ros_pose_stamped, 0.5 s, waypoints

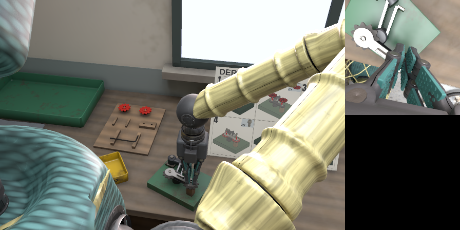R 551 -190 95, -1 -1 -100, -3 -100 1, 7. Camera -182 -251 897, 77 12 -62, 15 -99 -1
pose: {position: {x: 0.5514, y: -0.1903, z: 0.0955}, orientation: {x: 1.000, y: -0.014, z: -0.003, w: 0.004}}
gripper: {position: 0.0065}

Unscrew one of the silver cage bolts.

pose: {position: {x: 0.5522, y: -0.1901, z: 0.0954}, orientation: {x: 0.999, y: 0.043, z: -0.002, w: 0.001}}
gripper: {position: 0.0000}
